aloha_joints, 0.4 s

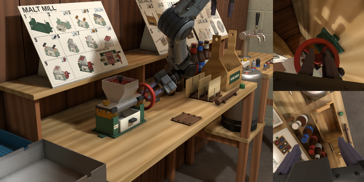R joints -36 117 18 117 -60 10 -124, 396 -419 1174, 3 2 -100, -98 22 -2, 94. L joints 34 24 -90 78 -26 -105 -147, 413 243 891, 46 75 -48, -72 0 -69, 23. Torso joints 709. Base. Camera -347 1329 1332, 57 -76 -30, -80 -60 0
[0.592, 0.420, -1.577, 1.368, -0.461, -1.825, -2.558, 0.24, -0.632, 2.042, 0.323, 2.048, -1.052, 0.169, -2.171, 1.00, 0.709, 0.000, 0.000, 0.000]

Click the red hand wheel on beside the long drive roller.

[0.596, 0.451, -1.583, 1.385, -0.468, -1.811, -2.547, 0.00, -0.632, 2.042, 0.323, 2.048, -1.052, 0.169, -2.172, 1.00, 0.709, 0.000, 0.000, 0.000]
